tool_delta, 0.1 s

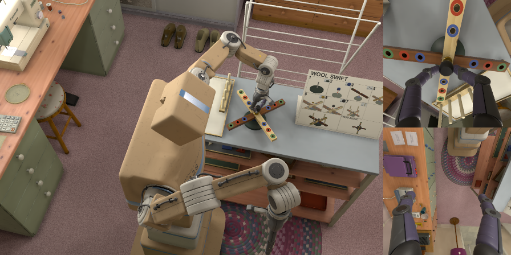R 246 1238 416, 3 100 -1, 23 0 97, 126, tips 0 -74 146, 0 74 147. L 329 1677 1179, 0 100 0, -78 0 -62, 22, tips 0 18 146, 0 -21 146. Base. Camera 1793, 0 84 54, 100 0 0

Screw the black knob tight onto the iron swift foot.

R500500500500500500500t500500500i500500500 L501502502500500500485t500487495i500520493
